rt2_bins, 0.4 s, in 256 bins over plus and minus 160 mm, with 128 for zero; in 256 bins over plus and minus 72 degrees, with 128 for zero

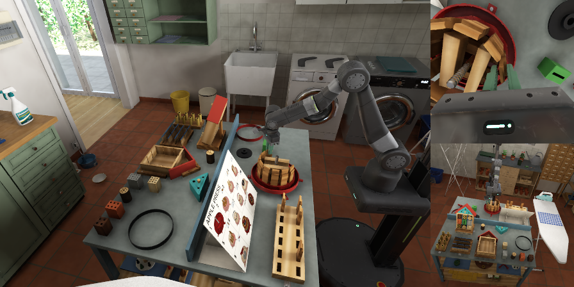R 588 -119 147, 0 0 -100, 38 -93 0, 18. Base. Camera 720 960 979, 12 -80 -59, -99 -12 -4

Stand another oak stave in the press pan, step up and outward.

0 127 131 154 128 127 125 214 128 128 128
